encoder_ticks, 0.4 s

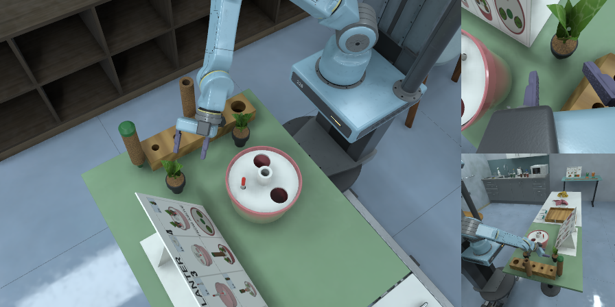R joints 39 51 50 113 -1 -4 -52, 636 58 111, 55 49 -68, 66 -75 0, 64. Torso joints 510. Camera 882 530 1011, -30 -41 -86, -83 56 2
2494,2633,2617,3334,2037,1999,1461,64,510

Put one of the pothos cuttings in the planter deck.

2464,2650,2594,3318,2078,1917,1501,64,510
